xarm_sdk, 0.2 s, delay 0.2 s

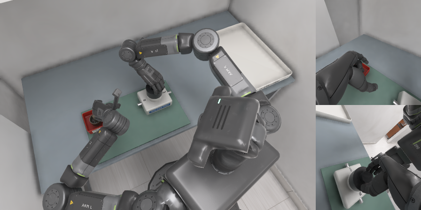R 456 -108 1014, 1 0 -100, -91 -41 -1, 45, tips 15 16 124, 21 76 125, 3 77 125, -13 77 122, -28 79 109. L 486 118 1039, 41 -50 -76, -77 -64 0, 47, tips 15 -4 125, 15 -89 126, 6 -44 74, -10 -40 66, -22 -39 60. Base. Camera 3 218 1825, 38 -30 -88, -62 -79 0
right.set_servo_cartesian([456.1, -108.0, 1014.0, -179.5, 0.0, -65.5])
right.set_gripper_position(399)
right.move_thumb(15.0, 16.4, 123.8)
right.move_index(20.8, 76.3, 125.2)
right.move_middle(3.4, 76.7, 125.1)
right.move_ring(-12.5, 77.4, 122.0)
right.move_little(-27.9, 78.7, 108.9)
left.set_servo_cartesian([486.3, 117.7, 1038.6, 179.8, -40.2, -50.0])
left.set_gripper_position(418)
left.move_thumb(15.3, -4.3, 124.8)
left.move_index(15.5, -89.3, 125.7)
left.move_middle(6.0, -43.6, 74.3)
left.move_ring(-9.8, -40.4, 65.9)
left.move_little(-21.6, -39.0, 59.6)
base.move(0.0, 0.0, 0.0)

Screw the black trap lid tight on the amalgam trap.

right.set_servo_cartesian([455.8, -108.5, 1014.2, -179.8, -0.1, -8.7])
right.set_gripper_position(391)
right.move_thumb(15.0, 16.8, 123.8)
right.move_index(20.8, 76.8, 125.2)
right.move_middle(4.4, 76.8, 125.1)
right.move_ring(-12.5, 77.5, 121.9)
right.move_little(-27.9, 78.9, 108.9)
left.set_servo_cartesian([486.2, 117.6, 1038.8, 179.9, -40.1, -50.0])
left.set_gripper_position(420)
left.move_thumb(15.3, -4.4, 124.8)
left.move_index(15.5, -89.5, 125.7)
left.move_middle(5.7, -44.0, 73.5)
left.move_ring(-9.8, -40.4, 66.0)
left.move_little(-21.2, -39.1, 59.0)
base.move(0.1, 0.0, 0.0)
